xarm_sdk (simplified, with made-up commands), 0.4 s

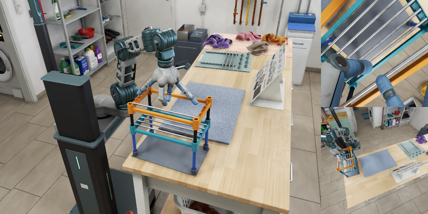R -119 -464 1193, 0 0 -100, -100 1 0, 15, tips 0 -18 157, 124 0 139, 0 16 156, -124 0 139. Base. Camera -1051 -823 1812, 77 32 -55, 36 -93 -4
arm.set_servo_cartesian([-119.4, -464.0, 1193.1, 179.9, 0.0, -90.3])
arm.set_gripper_position(79)
arm.move_thumb(0.0, -17.7, 156.6)
arm.move_index(123.6, 0.0, 138.6)
arm.move_middle(0.0, 16.3, 156.5)
arm.move_ring(-123.5, 0.0, 138.6)
base.move(0.0, 0.0, 0.0)

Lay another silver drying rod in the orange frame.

arm.set_servo_cartesian([-17.9, -459.6, 1193.4, 179.8, 0.0, -76.5])
arm.set_gripper_position(73)
arm.move_thumb(0.0, -16.3, 157.8)
arm.move_index(124.1, 0.0, 137.9)
arm.move_middle(0.0, 16.5, 157.3)
arm.move_ring(-124.1, 0.0, 138.6)
base.move(0.1, 0.0, 0.0)
